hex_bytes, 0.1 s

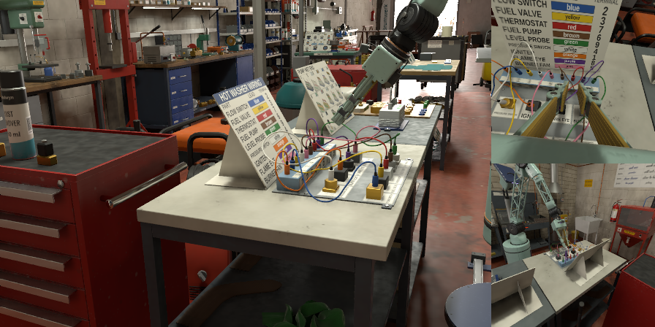R 285 290 1491, -55 79 26, 43 0 90, 26. Base. Camera 1315, -1 28 96, 100 3 0

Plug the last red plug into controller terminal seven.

7F07F27447D17D485AA06800800800
